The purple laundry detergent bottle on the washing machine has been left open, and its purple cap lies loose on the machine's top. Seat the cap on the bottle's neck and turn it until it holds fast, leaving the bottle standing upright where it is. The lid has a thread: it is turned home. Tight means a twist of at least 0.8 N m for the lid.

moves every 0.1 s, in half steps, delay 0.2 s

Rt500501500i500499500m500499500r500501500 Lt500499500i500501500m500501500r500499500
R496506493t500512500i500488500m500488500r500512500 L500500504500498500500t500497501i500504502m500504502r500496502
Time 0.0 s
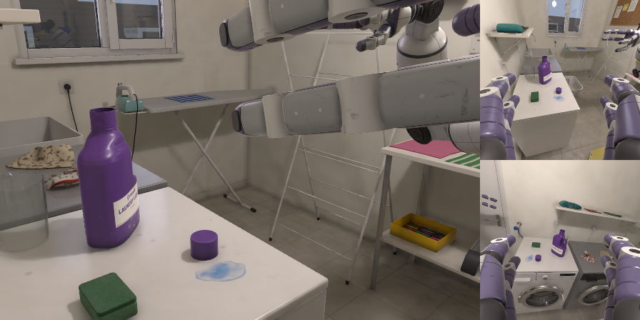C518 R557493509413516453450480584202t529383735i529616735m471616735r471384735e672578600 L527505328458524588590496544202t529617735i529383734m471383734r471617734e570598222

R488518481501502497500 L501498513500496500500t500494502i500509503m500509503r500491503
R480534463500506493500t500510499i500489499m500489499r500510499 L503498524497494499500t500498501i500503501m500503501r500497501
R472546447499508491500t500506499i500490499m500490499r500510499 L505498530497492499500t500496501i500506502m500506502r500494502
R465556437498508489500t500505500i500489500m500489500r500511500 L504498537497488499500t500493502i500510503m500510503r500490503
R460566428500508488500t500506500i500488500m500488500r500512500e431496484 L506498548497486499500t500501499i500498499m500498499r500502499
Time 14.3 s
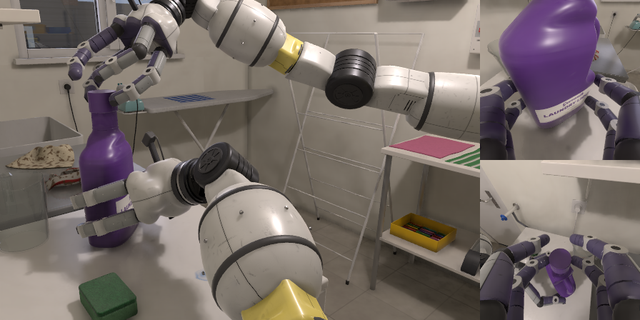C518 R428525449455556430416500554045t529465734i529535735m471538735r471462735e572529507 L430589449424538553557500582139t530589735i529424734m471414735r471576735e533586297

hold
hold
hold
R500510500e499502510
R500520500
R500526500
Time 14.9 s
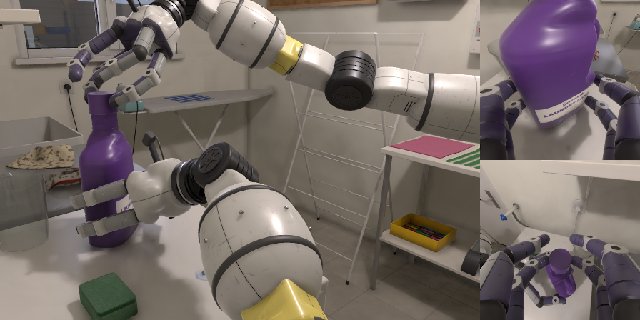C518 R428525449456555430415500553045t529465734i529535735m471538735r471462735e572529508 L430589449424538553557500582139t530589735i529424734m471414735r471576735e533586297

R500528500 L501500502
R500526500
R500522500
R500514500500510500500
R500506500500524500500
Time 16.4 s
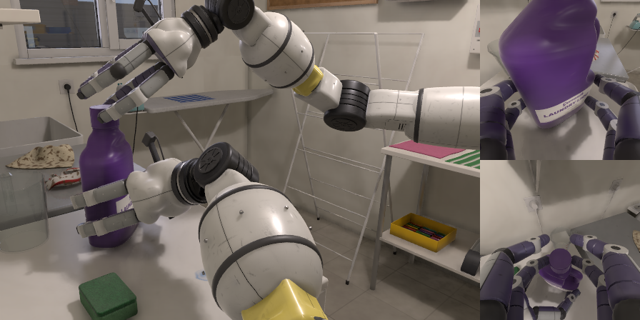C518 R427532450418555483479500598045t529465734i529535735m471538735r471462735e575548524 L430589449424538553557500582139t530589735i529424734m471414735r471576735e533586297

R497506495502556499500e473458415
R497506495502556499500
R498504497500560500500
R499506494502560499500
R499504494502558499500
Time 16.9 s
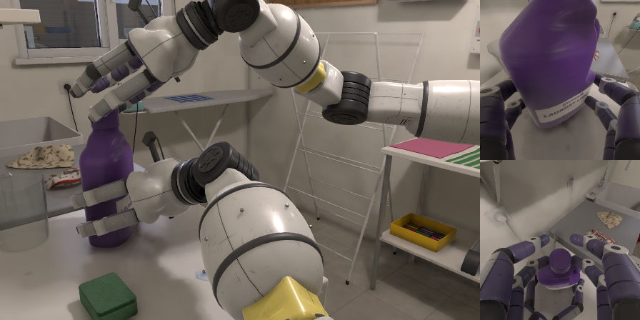C518 R427532452420556522527501596045t529465734i529535735m471538735r471462735e569538502 L430589449424538553557500582139t530589735i529424734m471414735r471576735e533585297

R499504494503556501500
R500504496501546502500
R501504497502536503500
R502504499502522503500
hold
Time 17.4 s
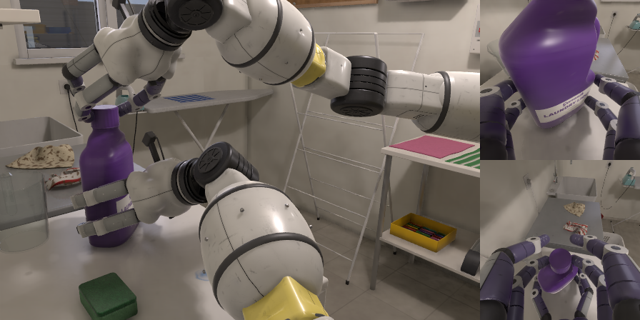C518 R427533452439557555567500574045t529465734i529535735m471538735r471462735e569526467 L430589449424538553557500582139t530589735i529425735m471414735r471576735e533585297

R501504502501502502500
hold
hold
Rt500498500i500502500m500452480r500547480
R500504500t500486500i500514500m500464484r500535484
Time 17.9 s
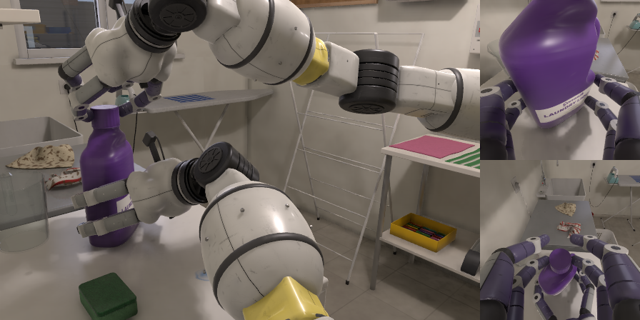C518 R428532452442556560572500570045t529465734i529535735m471538735r471462735e569525463 L430589449424538553557500582139t530589735i529425735m471414735r471576735e533585297

Rt500484500i500516500m500470485r500530486
Rm500472486r500527487
Rm500474488r500524489
Rm500476491r500522491 Li501520500m501528500r501477499
Rm500478492r500519493 Li501520500m501528500r501477499
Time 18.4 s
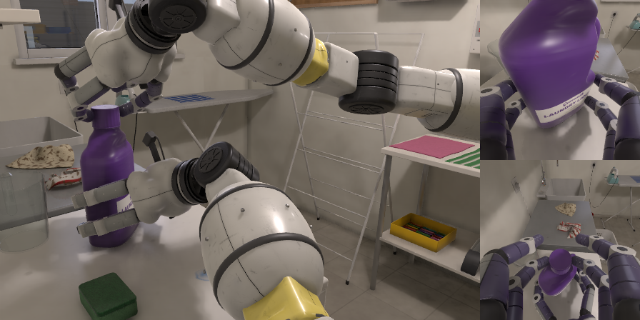C518 R427533452442555560572500570076t529449734i529551735m471540732r471463732e569526463 L430589449424538553557500582139t530589735i529425735m471414735r471576735e533585297

Rm500480493r500517494 Li501520500m501528500r501477499
Rm500483495r500514496 Li501519500m501527500r501477499
Rm500485496r500512497 Li501519500m501527500r501477499
Rm500487497r500509498 Li501519500m501527500r501478499
Rm500489498r500507499 Li501519500m501527500r501478499
Rm500491498r500505500 Lt499481501i501519501m501527501r501478500
Rm500494499r500502500 Li501519501m501527501r501478500
Rm500496500r500500501 Li501519500m501527501r501478499
Rm500498500r500498501 Lt499480501i501520500m501527501r501477499
Rm500500501r500496501 Li501520500m501528501r501477499
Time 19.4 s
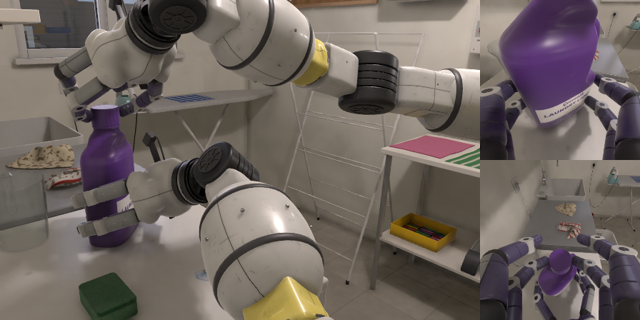C518 R427533452442555560572500570077t529448734i529551735m471540732r471460732e569526463 L430589449424538553557500582139t530590735i529425735m471415735r471576735e533585297

Rm500503501r500495501 Li501520499m501528500r501477499
Rm500505501r500492501 Li501520499m501528500r501477499
Rm500507501r500492501 Li501520499m501528500r501477499
Rm500508501 Li501519500m501527501r501477499
R500500500500494500500m500507501 Li501519500m501527501r501478499
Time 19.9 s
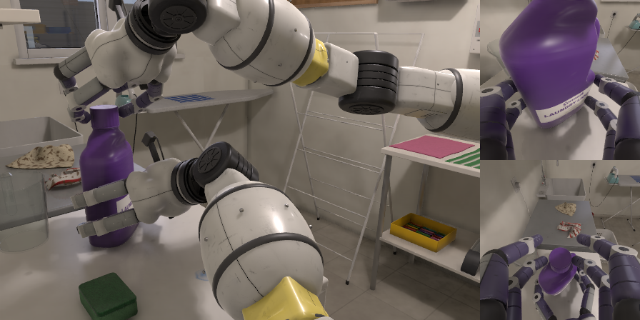C518 R427533452442556560572500570077t529448734i529551735m471544734r471453734e569526463 L430589449424538553558500582138t529589735i529426735m471415735r471575735e533585297

R501502502499482498500 Li501518500m501526501r501478500
R500506504497468495500 Lt500483501i501517500m501524501r501483500
R503506508494456494500 Lt500481497i501518497m501521497r501485497
R503506505494450494500 Lt501489498i500512497r500490498
R504506507495448492500e509542621 Lt501493498i500507498m500508498r500495499
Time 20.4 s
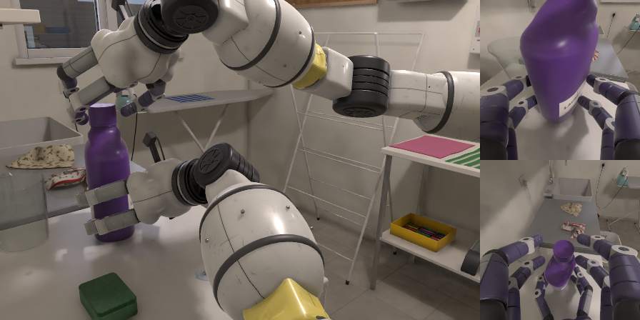C518 R427534452434557550560499580078t529448734i529551735m471551735r471449734e567533482 L430589449424538553558500582103t529571736i529442735m471437736r471557735e533585297

R503508505495448492500e513530608 Lt500497500i500502500m500504500r500499500
R503506505495446492500 Lt500499500i500499500m500501500r500501500
R504502507496444490500 Lt500500501i500498500m500499500r500502500
R503506508496446490500 Li500497500m500498500r500503500
R501506506496446490500 Lt500501500i500497500m500498500r500503500
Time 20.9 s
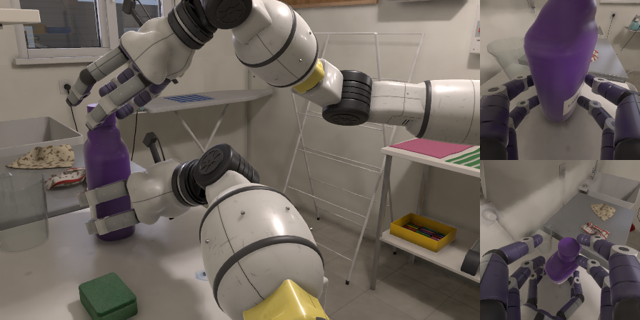C518 R428535451423562514517499599078t529448734i529552735m471552735r471449734e571542508 L430589449424538553558500582101t529569735i529443734m471439734r471557734e533585297

R501508509497444492500 Lt500497499i500501500m500501500r500499500
R498506508497444492500 Lt500505499i500485500m500489500r500515500
R498506508497446492500e510502524 Lt500507500i500483500m500487500r500517501
R497508507499448494500 Li500485500
R498510504498468497500 Li500494500m500495500
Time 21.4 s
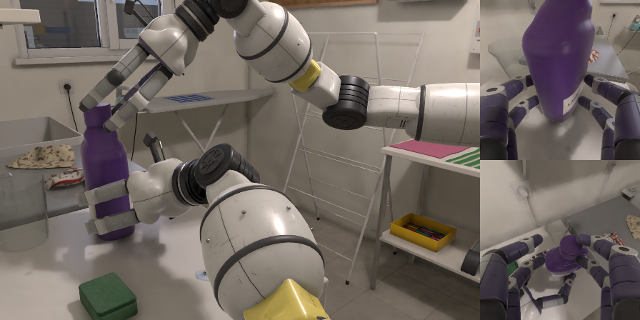C518 R429536451430568479470498595078t529448734i529552734m471552735r471449734e573545518 L430589449424537553557500582113t529572734i529433735m471432735r471566734e533585297

R497510499498488497500 Li500499500
R497502499500502500500
Ri500497500 L500498500
hold
hold
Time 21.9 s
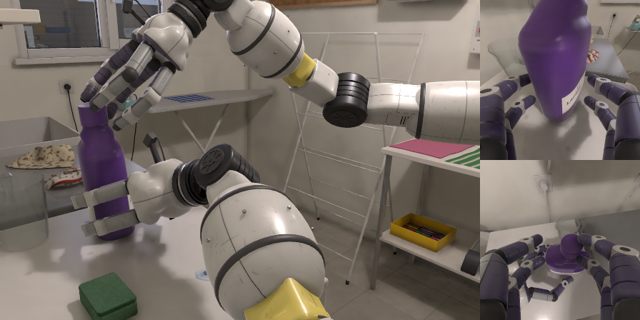C518 R429536452435569467453498588078t529448734i529552734m471553735r471449734e574544519 L430589449424537553557500582126t529576735i529424735m471425735r471575735e534585297

Rm500499500
hold
R493502504499496498500 L497500499500502500500
R484506512501494497500 L496500500500506500500
R477508516501490497500 L493500500500510500500
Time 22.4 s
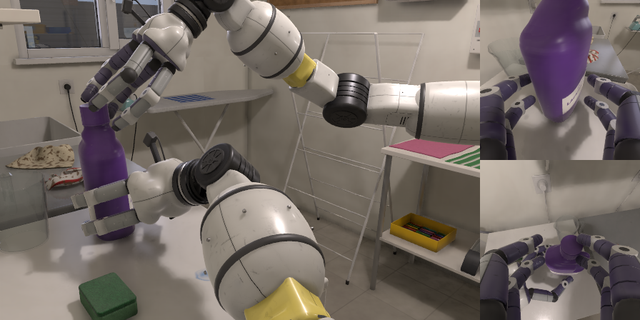C518 R429536452435569467453498588078t529448734i529552734m471552735r471449734e574544519 L430589449424537553557500582126t529576735i529424735m471425735r471576735e533585297

R479508515500488496500i500502501m500499500 L491502501500514500500
R482510516501486494500 L489502502500518500500
R483510515501486494500i500505502m500501500 L488502503501522497500
R486502511501486494500i500502500m500501500 L488500500501520497500
R491496508502488496500 L490496499502518499500
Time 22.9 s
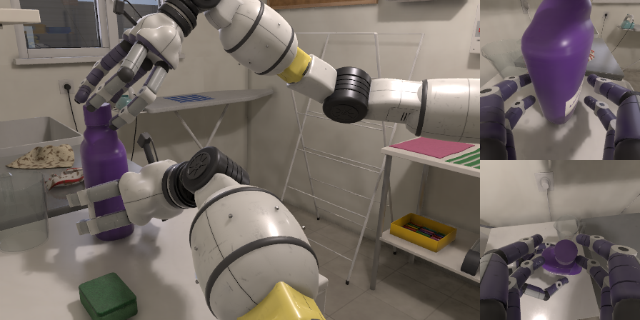C518 R425538455442571461444499583077t529448734i529551735m471551735r471449734e572538513 L428589450430538561566501575126t529576735i529424735m471425735r471576735e533581293

R495498503503492498500 L496498500500514500500
R495502503502496499500 L494500501500508500500
R497500502502498499500 L496498500500504500500
hold
R500498500
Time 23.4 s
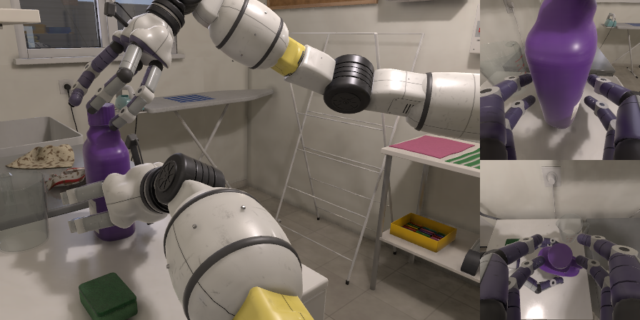C518 R423539456448573456436501577078t529448734i529552735m471552735r471449734e571530507 L427589451438538568574500567126t529576735i529424735m471425735r471576735e532577290

Ri500499500
hold
hold
R503500501 L503500501t500490500i500510500m500509500r500491500
R505500504 L507502503t500488500i500512500m500512500r500489500
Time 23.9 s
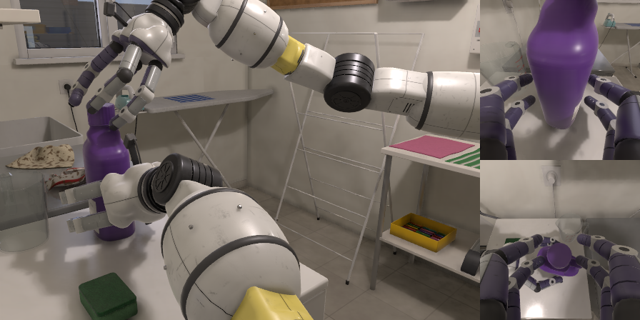C518 R423538457448573456436500577078t529448734i529552735m471552735r471449734e571530507 L426589451438538569574500567126t529576735i529424735m471425735r471576735e532577290

R506500506 L507502503t500489500i500512500m500512500r500489500
R508500505 L504500502t500502500i500512500m500512500r500488500
R507500503 Li500512500m500512500r500488500
R505502504 L500500500i500512500m500512500r500488500
Li500512500m500512500r500500499
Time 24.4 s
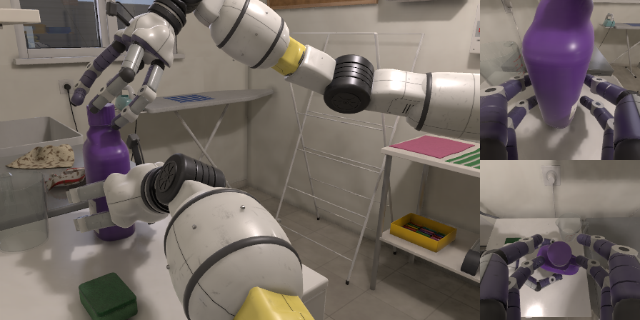C518 R425538457448573457436500577078t529448734i529552735m471552735r471449734e572532510 L428589451438538569574500567101t529567735i529441735m471441735r471560735e532578290

R502500499 Lt500499500i500501500m500501500r500499499
Lt500494499i500505498m500508498r500491498
Lt500487499i500514497m500517496r500479497
L503500501t500481498i500525494m500528494r500469494
Lt500482498i500527494m500530493r500468494
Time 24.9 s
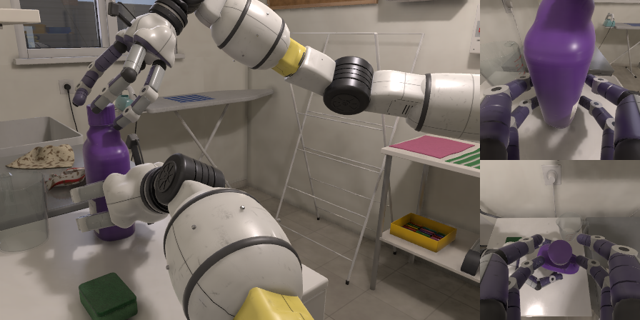C518 R425538458448573456436500577078t529448734i529552735m471552735r471449734e572532510 L427589451438538569574500567090t529566734i529450734m471445735r471558734e532578290

hold
Lm500530493
Lt500484498
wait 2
R502500499500498500500 L501498497500502500500
R502500496500496500500 L501496494500506500500
R505502492500494500500 L501496490500510500500
R505502490500490500500 L502494485500514500500
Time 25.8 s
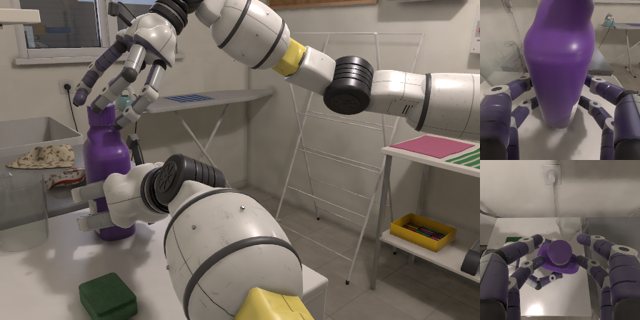C518 R425538458448573456435500576078t529448734i529552735m471552735r471449734e572532510 L428589451439538569575500566087t529563734i529451734m471446734r471557734e532577289

R508502490500488500500 L503496482500518500500
R509502488500486500500 L502494480500520500500
R509502488500486500500 L501496478500520500500
R509502488500486500500 L501496478500520500500e499468472
R508502490499488498500 L501496478500518500500
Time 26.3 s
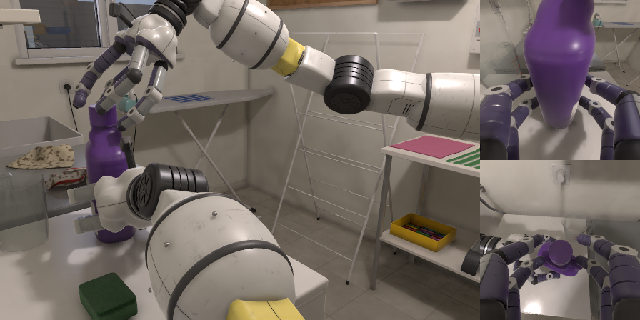C518 R427539455453573451428500569078t529448734i529552735m471552735r471449734e571531508 L429589448449538577583500555086t529563734i529451734m471446734r471557735e532571282

R508500490499490498500 L498496482500516500500
R505500492500494500500 L502498487500512500500
R503500493502496499500 L499498491500508500500
R502500499502498499500
hold
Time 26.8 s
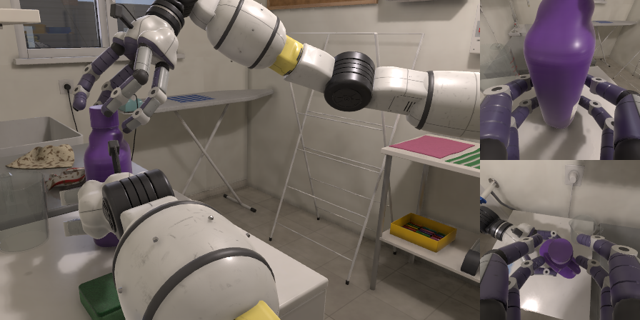C518 R429539452457573446422500563078t529448734i529552735m471552735r471449734e571529505 L429589444460538583590500543086t529563734i529451734m471447734r471557735e532570279

hold
hold
hold
hold
Rt500512500i500488500m500488500r500511500
R503500501
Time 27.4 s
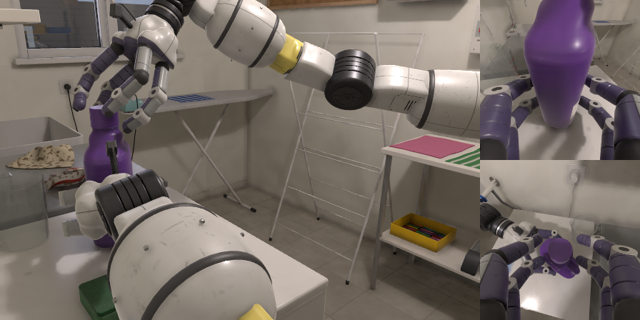C518 R429539452458573446422501562078t529448734i529552735m471552735r471449734e571528504 L429589444461538584591500542086t529564734i529452734m471447734r471557735e532570279

Rt500512500i500488500m500488500r500512500
R501500502500502500500t500512500i500488500m500488500r500511500
R500500500500510500500t500512500i500488500m500488500r500511500
R503500498500524500500t500512500i500488500m500488500r500511500
R504500495500538500500t500501499i500498499m500498499r500501500e511556552
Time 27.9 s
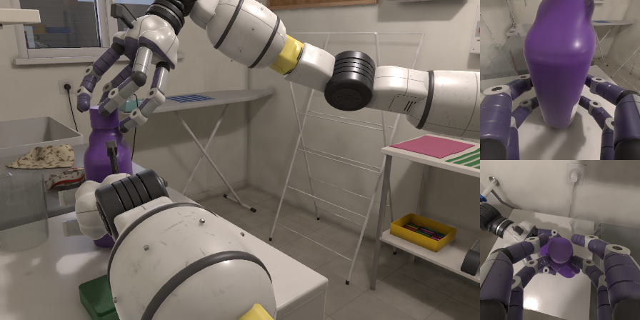C518 R429539452457573447422500563042t529467735i529534735m471535735r471465734e571530506 L429589444461538584591500542086t529564734i529452734m471447734r471557735e532570279

R506502494498548501500t500508496i500488495m500488495r500510496
R506502491498552501500t500516493i500478491m500477491r500520492
R506500491498554501500t500521492i500471489m500471489r500528489
R504500491497552499500r500527490
R504500491499552498500 L501500497
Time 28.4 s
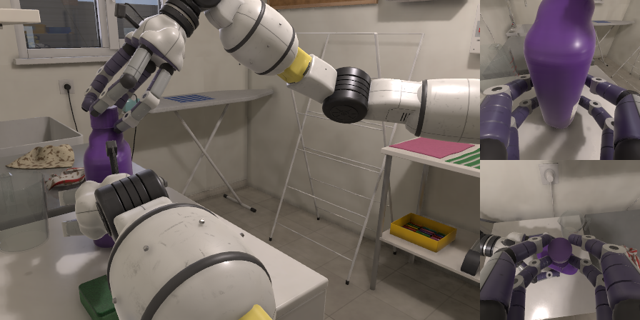C518 R430539452440573468453500588036t530469734i529531734m471532734r471468734e573541516 L429589444461538584591500542086t529564734i529452734m471447734r471557735e532570279

R504498491500552500500e491482470
R503500489501554502500e490478461
R501500490501554502500e487474445
R498500489500554500500e486470429
R498500489503556501500e486462412
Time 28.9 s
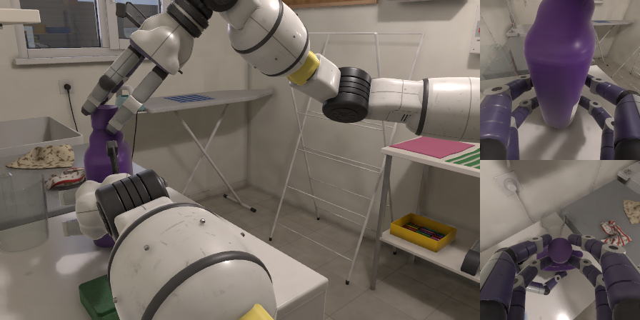C518 R430539451432574500500501600035t530470734i529531734m471532734r471469733e570537507 L429589444461538584591500542086t529564734i529452734m471446734r471557735e532571279

R498500489503556501500e490460400
R498500489504556502500e491452388
R496498490504554502500
R500498493504544502500
R499498494504530502500
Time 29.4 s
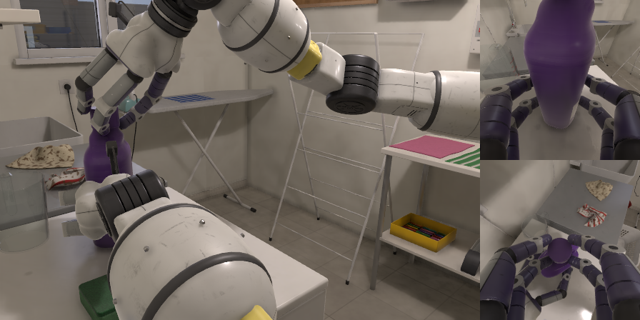C518 R430540450441575531548500588035t530470734i529530734m471532734r471469733e568525479 L429589444461538584591500542086t529564734i529452734m471447734r471557735e532570279

R501498497502514503500
hold
R501500502502500503500
R500498500 Li500525494m500528494r500468493
hold
